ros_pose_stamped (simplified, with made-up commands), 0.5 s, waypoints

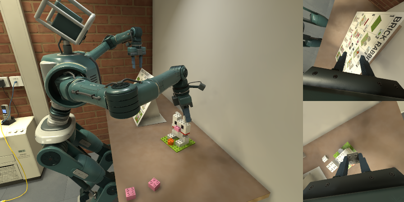R 515 -334 932, 25 -7 -96, -24 -97 0, 30. L 406 162 1077, 0 0 -100, 96 28 0, 40. Base. Camera 163 -903 1287, 28 88 -39, 95 -31 0
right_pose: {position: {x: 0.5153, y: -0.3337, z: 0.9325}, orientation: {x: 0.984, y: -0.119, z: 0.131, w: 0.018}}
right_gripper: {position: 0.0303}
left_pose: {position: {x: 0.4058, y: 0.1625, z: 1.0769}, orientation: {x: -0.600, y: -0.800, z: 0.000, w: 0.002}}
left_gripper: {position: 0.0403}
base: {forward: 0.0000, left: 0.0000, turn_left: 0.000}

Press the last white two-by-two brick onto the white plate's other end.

right_pose: {position: {x: 0.5261, y: -0.3090, z: 0.9319}, orientation: {x: 0.984, y: 0.123, z: 0.131, w: -0.015}}
right_gripper: {position: 0.0203}
left_pose: {position: {x: 0.4064, y: 0.1626, z: 1.0764}, orientation: {x: -0.599, y: -0.801, z: -0.003, w: 0.008}}
base: {forward: 0.0000, left: 0.0005, turn_left: 0.000}
